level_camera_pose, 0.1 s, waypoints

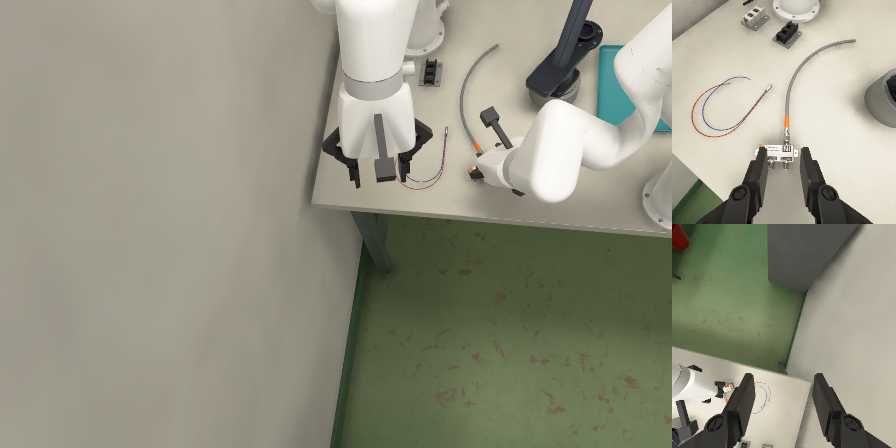R -102 841 408, -8 93 -36, -98 -13 -11, 60. L 84 1155 566, -26 78 56, 90 -1 43, 34. Camera 1247, -18 92 36, 98 19 0
R475710352492593464402487489060 L521789391474578556590499543034

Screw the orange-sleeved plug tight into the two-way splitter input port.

R475710352492593464401487489060 L519792389480586547592500540076
